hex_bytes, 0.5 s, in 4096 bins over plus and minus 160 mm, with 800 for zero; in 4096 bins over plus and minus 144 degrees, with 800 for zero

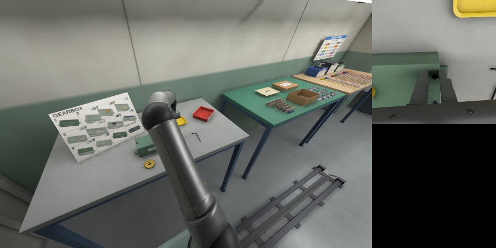R -94 557 667, 0 100 0, 87 0 50, 16. Base. Camera 650, 0 62 78, 100 0 0

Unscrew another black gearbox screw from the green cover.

7F88027FE8017FC7F1FFF800800800
